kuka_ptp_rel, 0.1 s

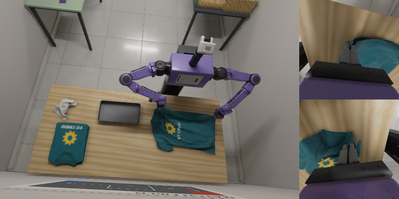R joints 98 68 54 144 -86 -85 12, 289 -206 913, -2 0 -100, -100 -1 2, 8. L joints 69 92 85 134 -83 -85 -20, 327 336 903, -1 0 -100, 100 1 -1, 4. Torso joints 822. Base. Camera 851 -409 2479, -38 7 -92, -5 99 10

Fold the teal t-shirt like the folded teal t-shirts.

R: PTP_REL {A1 -1.78, A2 -0.45, A3 -1.45, A4 -0.28, A5 -2.05, A6 1.36, A7 0.19}
R: GRIP(0.5)
L: PTP_REL {A1 -1.01, A2 -0.06, A3 -1.50, A4 0.02, A5 -1.28, A6 0.87, A7 0.05}
L: GRIP(5.7)
